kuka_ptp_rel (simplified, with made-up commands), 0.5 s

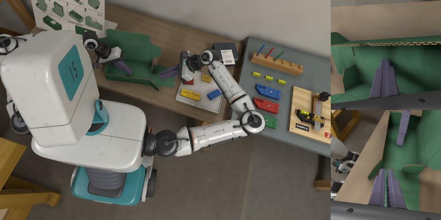R joints 100 71 -95 109 -47 68 -61, 408 -178 92, -2 71 -71, 100 4 0, 5. L joints 100 36 -103 105 -71 50 -116, 446 4 16, 3 -54 -84, -2 84 -54, 0. Torso joints 216. Base. Camera -96 -227 929, 37 1 -93, 15 -99 5

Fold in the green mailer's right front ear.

R: PTP_REL {A1 -6.16, A2 6.27, A3 -2.28, A4 12.12, A5 -5.81, A6 -8.74, A7 0.43}
R: GRIP(45.3)
L: PTP_REL {A1 -0.15, A2 -0.03, A3 -0.08, A4 -0.05, A5 -0.11, A6 -0.12, A7 -0.04}
SET_torso({t1 1.3})
